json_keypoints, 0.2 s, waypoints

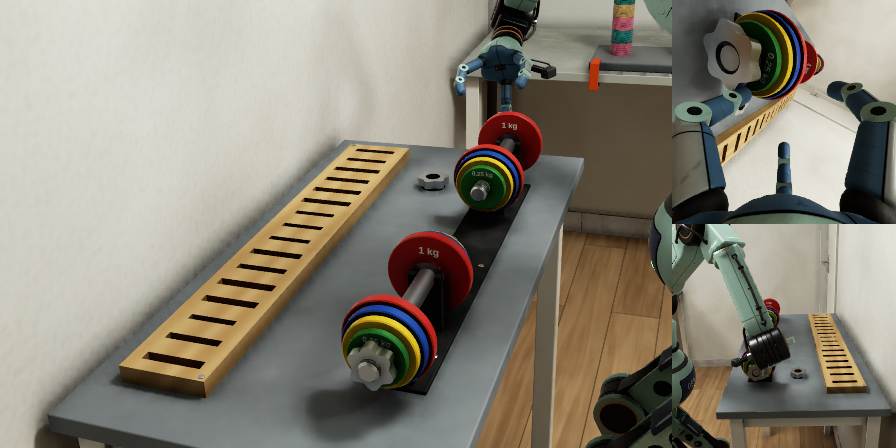R 350 -138 140, -7 92 -39, 15 40 90, 97, tips 0 -49 147, 53 30 146, -52 30 146. Base. Camera 0 1406 635, 36 -83 -42, -93 -37 -6
{"arm": {"points": [358.8, -247.8, 186.9, 341.1, -161.4, 86.5, 358.9, -114.3, 192.6], "thumb": [0.0, -49.0, 146.6], "index": [52.5, 30.4, 146.3], "middle": [-52.3, 30.3, 146.3]}, "base": [0.0, 0.0, 0.000]}

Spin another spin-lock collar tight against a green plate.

{"arm": {"points": [344.7, -246.3, 159.2, 326.3, -161.4, 54.9, 346.1, -111.0, 169.6], "thumb": [0.0, -63.4, 146.2], "index": [53.5, 30.2, 146.2], "middle": [-52.5, 30.7, 146.2]}, "base": [0.0, 0.1, 0.000]}
